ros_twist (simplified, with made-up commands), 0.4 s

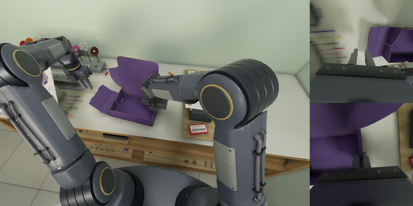R 446 77 814, 24 -2 -97, -10 -99 0, 9. L 480 442 871, -1 -13 -99, -10 -99 13, 22. Base. Camera 45 15 1403, 59 10 -80, 17 -98 0

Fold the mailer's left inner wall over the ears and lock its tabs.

right_twist: {linear: {x: 0.000, y: 0.000, z: 0.000}, angular: {x: 0.00, y: 0.00, z: 0.00}}
right_gripper: {position: 0.007}
left_twist: {linear: {x: -0.002, y: 0.003, z: -0.055}, angular: {x: -0.02, y: 0.00, z: 0.00}}
left_gripper: {position: 0.022}
cmd_vel: {linear: {x: 0.000, y: 0.000}, angular: {z: 0.000}}
